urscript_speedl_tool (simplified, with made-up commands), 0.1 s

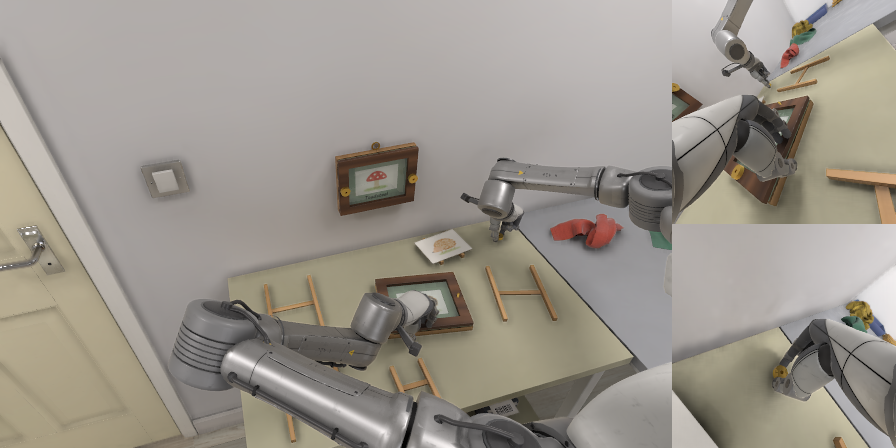R 445 882 971, 2 100 3, 73 -3 68, 8, tips 16 33 134, 16 68 135, 7 47 73, -11 44 65. L 161 858 626, 13 98 15, -67 20 -72, 34, tips 14 -25 134, 25 -76 135, 7 -76 135, -11 -43 71. Base. Camera 898, -3 65 76, 100 4 0

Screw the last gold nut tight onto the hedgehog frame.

right: speedl(in_tool([-0.001, 0.001, -0.019, 0.00, 0.00, 0.00]), a=5)
right: rq_move(255)
right: set_thumb([0.000, 0.000, 0.000])
right: set_index([0.000, 0.000, 0.000])
right: set_middle([0.000, 0.000, -0.009])
right: set_ring([0.000, 0.002, -0.010])
left: speedl(in_tool([0.000, 0.000, 0.000, 0.00, 0.00, 0.00]), a=5)
left: rq_move(163)
left: set_thumb([0.000, 0.000, 0.000])
left: set_index([0.000, 0.000, 0.000])
left: set_middle([0.000, 0.000, 0.000])
left: set_ring([0.000, 0.000, 0.000])
set_base([0.000, 0.000, 0.00])
